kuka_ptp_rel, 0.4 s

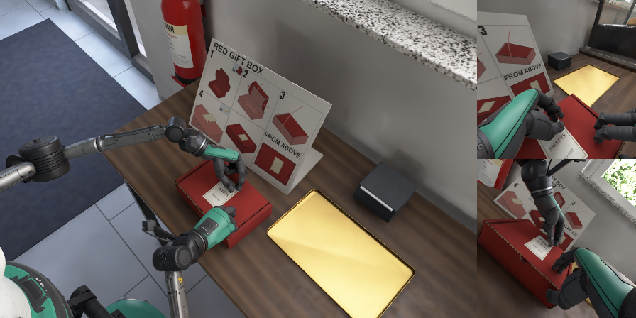R joints 14 29 -33 130 -5 -76 42, 470 -106 68, 32 2 -95, 95 4 32, 38, tips 15 21 124, 23 74 126, 6 74 125, -10 40 66, -22 39 59. L joints 65 20 -62 69 88 -51 14, 576 -63 84, -31 -54 -78, -87 50 0, 4, tips 15 -37 125, 23 -56 125, 6 -57 125, -10 -40 66, -21 -39 60. Torso joints 286. Base. Camera 219 -409 925, 42 39 -82, 64 -77 -3

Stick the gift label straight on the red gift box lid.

R: PTP_REL {A1 1.43, A2 -0.18, A3 1.02, A4 2.06, A5 1.69, A6 -3.10, A7 -1.19}
R: GRIP(42.8)
R: SET_thumb({thumb_x -0.2, thumb_y -2.2, thumb_z 0.0})
R: SET_index({index_x 1.0, index_y 2.1, index_z 0.0})
R: SET_middle({middle_x 0.9, middle_y 2.6, middle_z 0.6})
L: PTP_REL {A1 1.16, A2 1.15, A3 0.56, A4 2.15, A5 -0.21, A6 -1.46, A7 1.98}
L: GRIP(10.3)
L: SET_thumb({thumb_x -0.1, thumb_y 2.1, thumb_z -1.0})
L: SET_index({index_x 0.0, index_y -2.0, index_z 0.0})
L: SET_middle({middle_x 1.1, middle_y -1.9, middle_z 1.1})
